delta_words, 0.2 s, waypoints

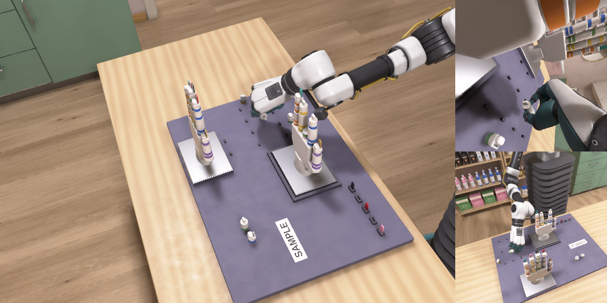R 14 880 881, -17 87 47, -94 -1 -34, 5, tips 15 33 124, 16 63 125, 7 45 63, -10 42 56, -22 41 51. Base. Camera 1783, -7 76 65, 100 9 0

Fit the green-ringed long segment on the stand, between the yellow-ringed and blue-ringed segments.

R right 4 up 18 away 1 tipnear 17 cw 4 tipright 5 close 5t501513496i502488497m500500500r500502499l500501499 B500499500
